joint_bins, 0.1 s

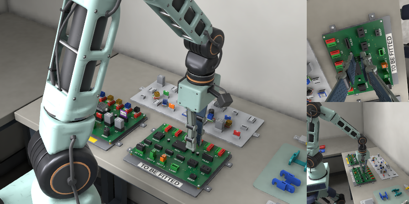R joints 25 11 19 124 -4 45 -97, 401 -51 69, 1 0 -100, -100 -5 -1, 14. Torso joints 313. Base. Camera -336 -493 749, 66 51 -55, 63 -78 3

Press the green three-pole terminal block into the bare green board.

129 122 128 137 131 125 125 14 128 128 128 128
